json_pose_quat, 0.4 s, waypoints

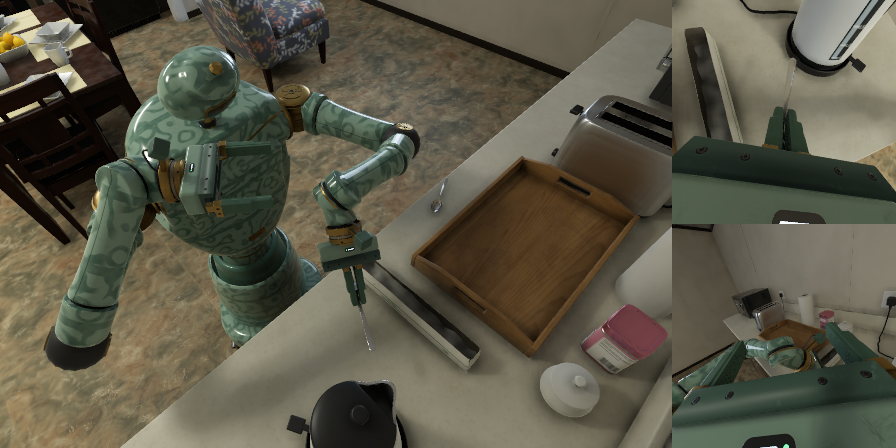R 436 -48 369, 58 81 -7, 81 -59 -1, 110. L 599 -6 106, 58 -33 -75, -49 -87 1, 6. Camera 852 -238 796, -48 38 -79, 68 73 -6
{"right": {"position": [0.436, -0.048, 0.369], "rotation": [0.315, -0.654, -0.328, -0.604], "gripper": 0.110}, "left": {"position": [0.599, -0.006, 0.106], "rotation": [0.093, 0.905, -0.233, 0.344], "gripper": 0.006}}

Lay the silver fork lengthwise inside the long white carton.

{"left": {"position": [0.621, 0.072, 0.099], "rotation": [0.011, 0.934, -0.013, 0.357], "gripper": 0.000}}
